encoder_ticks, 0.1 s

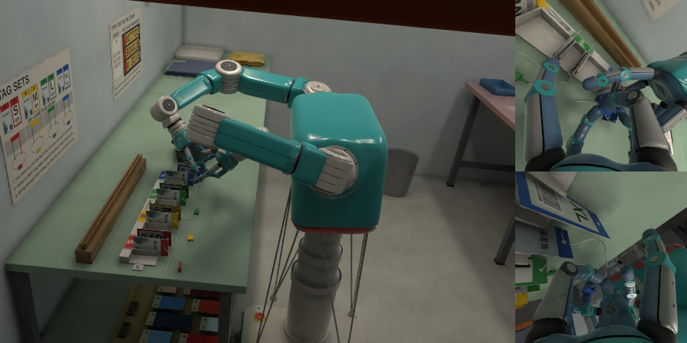R joints 98 35 -90 74 -38 91 57, 411 -61 86, -64 20 -74, -76 0 65, 0, tips 0 -6 111, 76 0 122, 0 6 110, -75 0 122. L joints 110 20 -95 126 -137 96 131, 408 -18 91, 81 -12 -57, 57 -1 82, 2, tips 0 8 111, 76 0 121, 0 -8 111, -75 0 122. Torso joints 312. Base. Camera 227 1302 788, 0 -89 -46, -100 -5 8
3165,2442,1028,2887,1614,3082,2700,0,0,-6,111,76,0,122,0,6,110,-75,0,122,3298,2279,968,3484,488,3136,3543,2,0,8,111,76,0,121,0,-8,111,-75,0,122,312,0,0,2048

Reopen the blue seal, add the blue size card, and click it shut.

3183,2485,1018,2983,1570,3023,2722,0,0,2,105,76,0,122,0,-4,102,-75,0,122,3300,2266,975,3503,504,3162,3566,0,0,-5,101,76,0,122,0,10,94,-75,0,122,310,0,0,2048
